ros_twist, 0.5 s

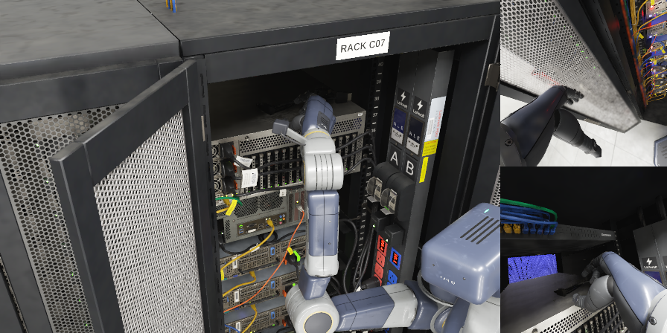R 463 -295 1826, 72 -62 -32, -29 -69 67, 24, tips 15 20 125, 15 74 125, 6 44 74, -10 40 66, -21 39 60. L 328 210 1427, 0 0 -100, -100 0 0, 96, tips 15 12 123, 21 -106 124, 4 -106 125, -13 -107 122, -28 -104 102. Camera 150 646 2252, 35 -79 -50, -92 -39 -3

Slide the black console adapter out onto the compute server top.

right_twist: {linear: {x: -0.001, y: 0.001, z: 0.000}, angular: {x: 0.00, y: 0.00, z: 0.00}}
right_gripper: {position: 0.024}
right_thumb: {thumb_x: 0.000, thumb_y: 0.000, thumb_z: 0.000}
right_index: {index_x: 0.000, index_y: 0.000, index_z: 0.000}
right_middle: {middle_x: 0.000, middle_y: 0.000, middle_z: 0.000}
right_ring: {ring_x: 0.000, ring_y: 0.000, ring_z: 0.000}
right_little: {little_x: 0.000, little_y: 0.000, little_z: 0.000}
left_twist: {linear: {x: -0.001, y: 0.001, z: 0.000}, angular: {x: 0.00, y: 0.00, z: 0.00}}
left_gripper: {position: 0.096}
left_thumb: {thumb_x: 0.000, thumb_y: 0.000, thumb_z: 0.000}
left_index: {index_x: 0.000, index_y: 0.000, index_z: 0.000}
left_middle: {middle_x: 0.000, middle_y: 0.000, middle_z: 0.000}
left_ring: {ring_x: 0.000, ring_y: 0.000, ring_z: 0.000}
left_little: {little_x: 0.000, little_y: 0.000, little_z: 0.000}
